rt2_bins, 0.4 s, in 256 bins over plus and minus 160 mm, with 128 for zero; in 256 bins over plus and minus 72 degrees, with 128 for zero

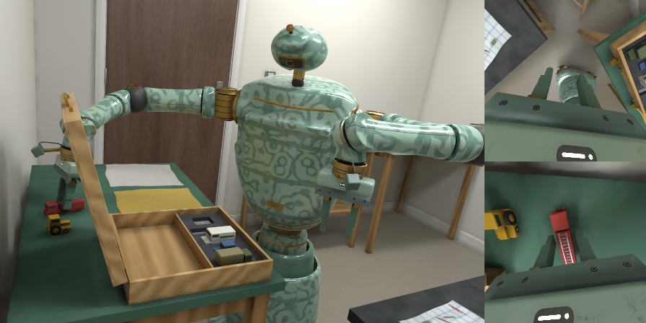R 587 -459 30, 17 -5 -98, -36 -93 -1, 37. L 481 249 138, 1 0 -100, 4 -100 0, 44. Base. Camera 1248 352 464, -88 -39 -26, -44 89 12

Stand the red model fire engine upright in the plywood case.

0 128 128 128 128 128 128 184 128 128 128 128 128 128 153 128 128 128
